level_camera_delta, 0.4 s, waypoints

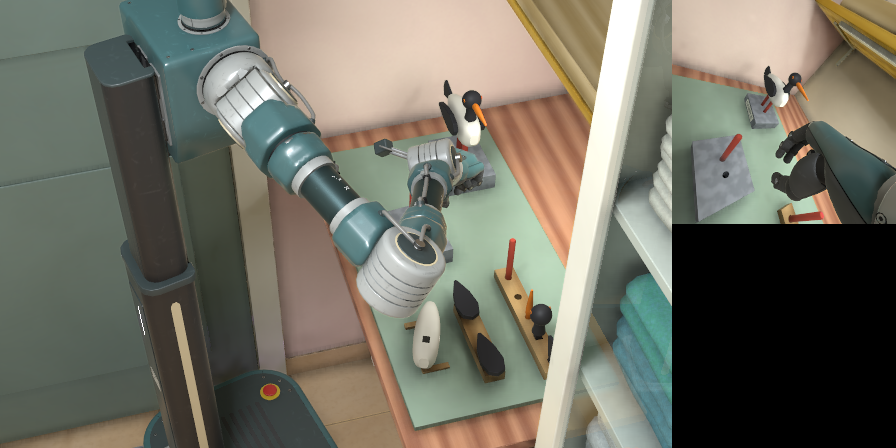R 164 1313 1412, 3 99 11, 47 -12 87, 20, tips 15 30 124, 23 64 125, 6 64 125, -10 40 66, -21 39 59. Base. Camera 2290, -2 70 71, 100 3 0

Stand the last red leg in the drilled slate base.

R607517420494499500500t500500500i500500500m500501501r500500499l500500499 B500500500
